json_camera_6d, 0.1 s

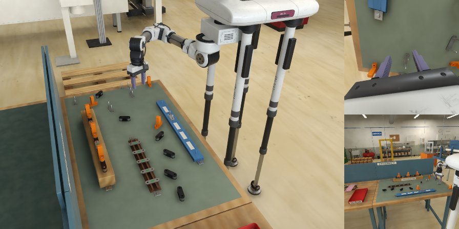R -178 -161 1625, -1 83 56, -67 42 -62, 57. Base. Camera 1738, 1 -82 -57
{"arm": {"position": [-0.178, -0.161, 1.625], "rotation": [0.745, 0.379, -0.549, -0.667, 0.416, -0.618], "gripper": 0.057}, "base": [0.000, 0.000, 0.000]}

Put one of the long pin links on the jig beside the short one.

{"arm": {"position": [-0.217, -0.181, 1.666], "rotation": [0.557, 0.473, -0.682, -0.830, 0.312, -0.462], "gripper": 0.057}, "base": [0.000, 0.000, 0.000]}
